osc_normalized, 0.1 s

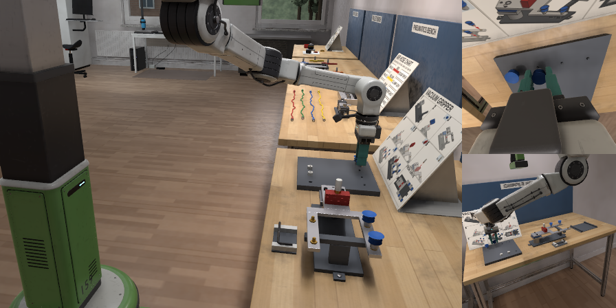R 790 346 56, 0 0 -100, 1 -100 0, 28. Base. Camera 583 -906 528, -16 92 -36, 98 18 2

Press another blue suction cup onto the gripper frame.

[-0.022, -0.079, 0.065, 0.000, 0.000, 0.000, 0.99, 0.000, 0.000, 0.000]
